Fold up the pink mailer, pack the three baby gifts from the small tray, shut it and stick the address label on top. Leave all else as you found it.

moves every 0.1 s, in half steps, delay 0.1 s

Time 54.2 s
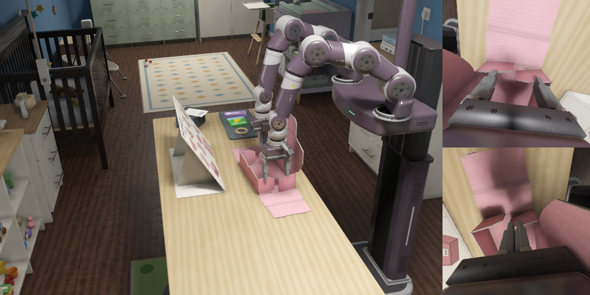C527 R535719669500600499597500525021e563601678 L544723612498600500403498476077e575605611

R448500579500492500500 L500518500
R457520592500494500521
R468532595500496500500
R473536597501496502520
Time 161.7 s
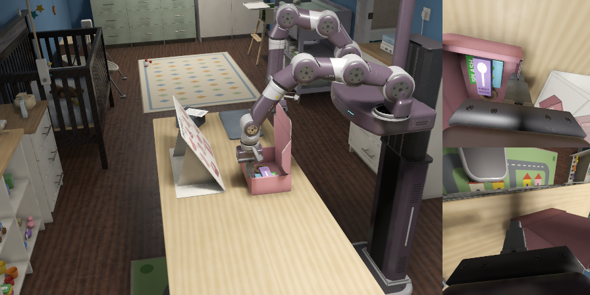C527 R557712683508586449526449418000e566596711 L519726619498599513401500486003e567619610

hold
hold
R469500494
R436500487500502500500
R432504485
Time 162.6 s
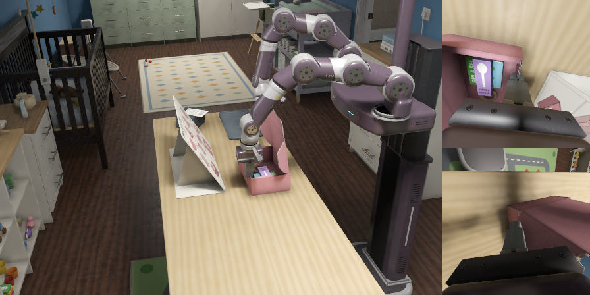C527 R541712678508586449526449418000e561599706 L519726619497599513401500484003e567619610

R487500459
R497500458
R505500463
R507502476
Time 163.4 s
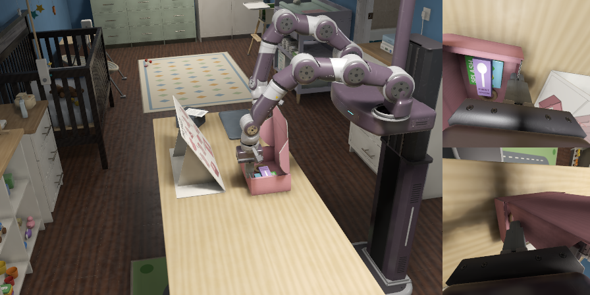C527 R538709668507587451525451416000e563597699 L519726619498599513401500485003e567619610

R505422559519504501500
R514416538522504502500
R523412513522504502500
R530410493520504503500
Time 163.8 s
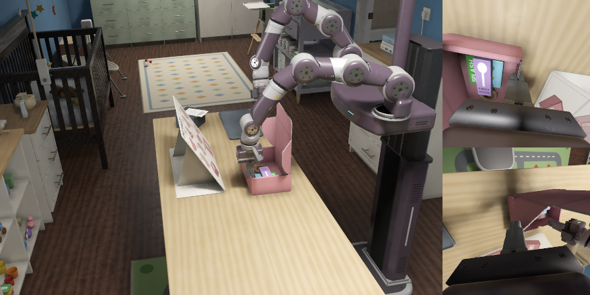C527 R539691680503593464523464410000e574580702 L519726619498599513401500486003e567619610

R534410483521504505500
R535414476521506505500
R536420469520506503500
R533444448520506503500
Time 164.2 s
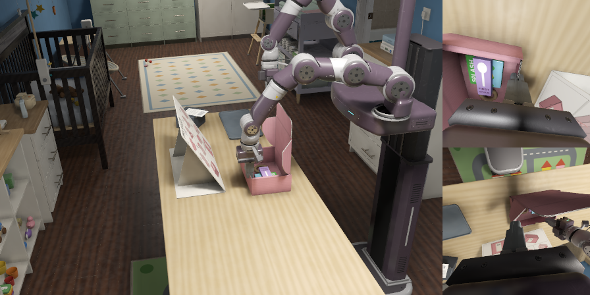C527 R545671677498598478520479404000e593565697 L519726619498599513401500485003e567619610

R528470426521506505500
R524492411516504505500
R519506410514504504500
R516512425511504503500
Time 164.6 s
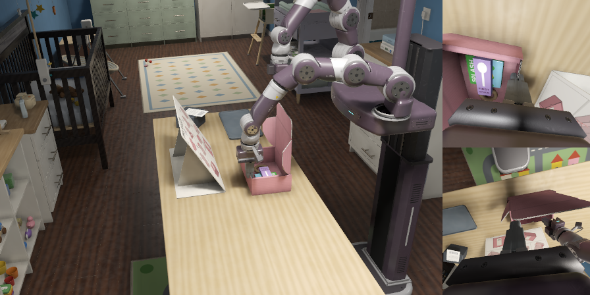C527 R551662662494600492516493402000e603562689 L519726619498599513401500485003e567619610

R513510445506502503500
R509506470
R505504493500500500500
hold
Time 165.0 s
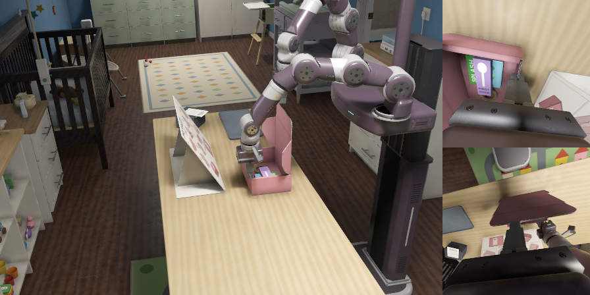C527 R553664649491600499514500401000e601564682 L519726619498599513401500485003e567619610

hold
hold
hold
hold
R504502503
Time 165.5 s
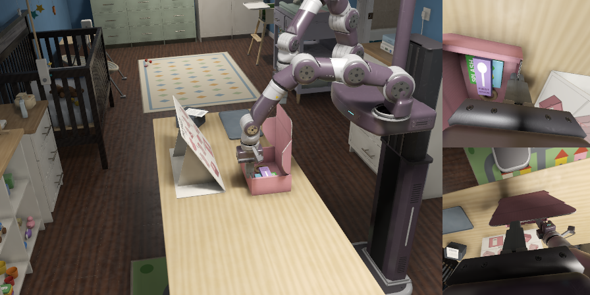C527 R554664649492600499514500401000e601564682 L519726619498599513401500485003e567619610

hold
hold
hold
R510506501
R517512502
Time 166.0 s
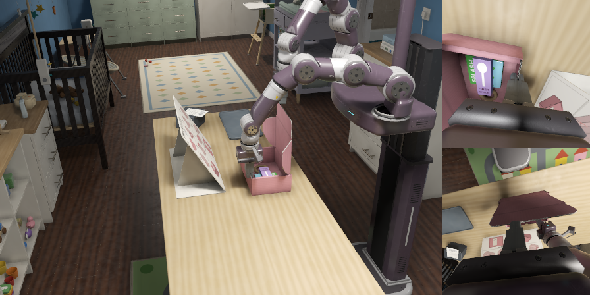C527 R554664649492600499514500401000e601564682 L519726619498599513401500486003e567619610

R507518501
R492522498
R480522497
R473520497
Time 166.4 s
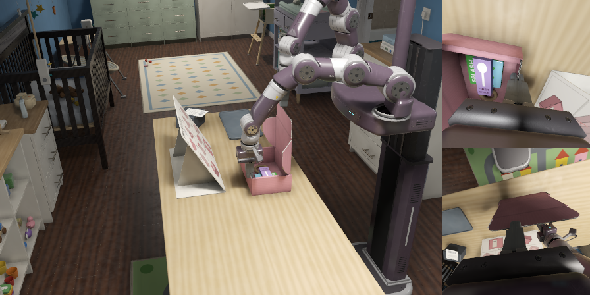C527 R554667649492600499514500401000e600565681 L519726619498599513401500486003e567619610

R473524497
R473532497
R471544498
R470554496
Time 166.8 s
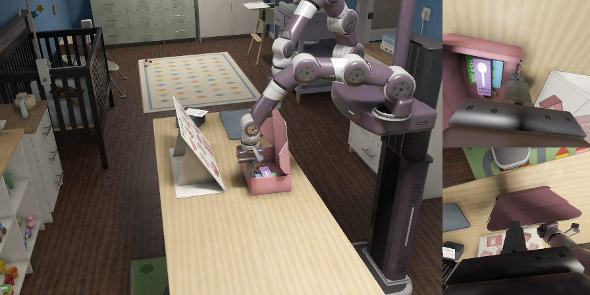C527 R547668648490600498514500401000e595567679 L519726619498599513401500486003e567619610

R471566498
R474576498
R473564497
R480552497
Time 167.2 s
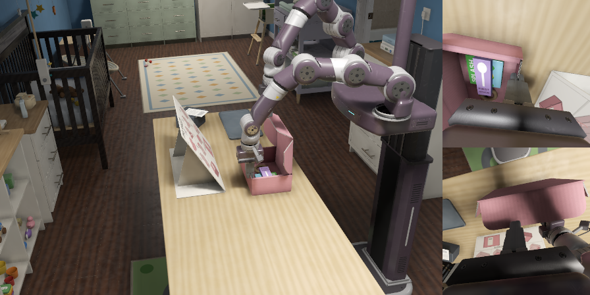C527 R539678647491600499514500401000e587575675 L519726619498599513401500485003e567619610

R491552500
R498552501
R503546501
R499532503
